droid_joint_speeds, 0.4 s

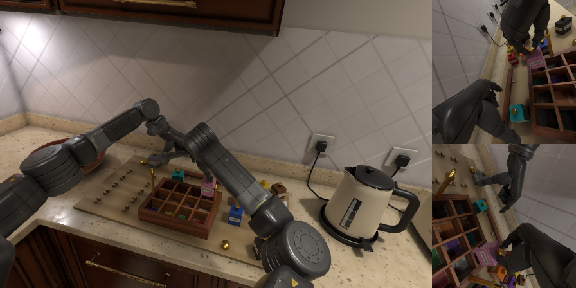R joints 95 21 -69 83 53 -89 24, 606 -82 145, 15 -31 -94, 90 43 0, 2, tips 16 33 124, 17 56 126, 6 45 63, -10 43 56, -22 42 51. L joints 100 5 -73 22 101 -75 -43, 681 64 119, -1 0 -100, -51 86 1, 71, tips 15 12 123, 16 -105 124, 6 -44 75, -10 -40 67, -21 -39 60. Torso joints 275. Base. Camera 46 -227 588, 85 20 -49, 28 -96 8

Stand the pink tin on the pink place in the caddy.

[-0.05, 0.05, -0.07, 0.17, -0.18, 0.05, 0.09, 1.00, 0.000, 0.000, 0.000, 0.000, 0.000, 0.000, 0.000, 0.000, 0.000, 0.000, 0.000, 0.000, 0.000, 0.000, 0.000, 0.00, 0.00, 0.00, 0.00, 0.00, 0.00, 0.00, 0.50, -0.002, -0.040, 0.004, -0.001, 0.049, 0.003, 0.000, 0.000, 0.000, 0.000, 0.000, 0.000, 0.000, 0.000, 0.000, 0.000, 0.000, 0.000, 0.000]
